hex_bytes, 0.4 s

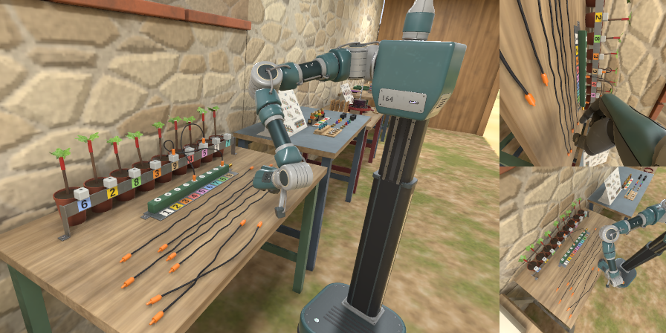R 88 443 913, 26 62 74, -93 -4 35, 10, tips 15 29 125, 15 65 125, 6 43 74, -10 40 66, -22 39 59. Base. Camera 558, 2 37 93, 100 -6 0

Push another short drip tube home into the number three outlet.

82D7A980F7CC7DD7C7E50800800800800800800800800800800800800800800800800800800
